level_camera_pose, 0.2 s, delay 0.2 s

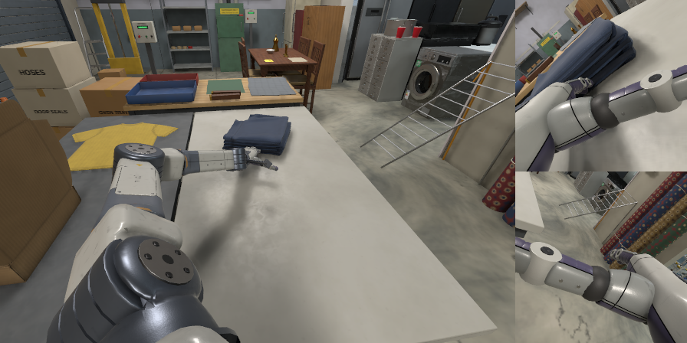R 523 458 -56, 16 95 27, 48 -31 82, 96, tips 122 1 32, 26 132 109, 4 139 114, -16 133 108, -36 119 90. L -20 558 803, 8 93 35, -21 35 -91, 96, tips 122 -2 32, 25 -133 108, 7 -135 117, -15 -134 108, -35 -118 91. Base. Head 54 36. Camera 539, 0 58 81, 100 0 0
R631615236516595527548469582096t500500500i500500500m500500500r500500500l500500500 L495639451508593535479535409096t500500500i500500500m500500500r500500500l500500500 B500500500 E500500

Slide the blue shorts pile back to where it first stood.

Rt500500499l500499501 L496640457508594534479535409096t500501500i500500499m500501501r500501501l500499501
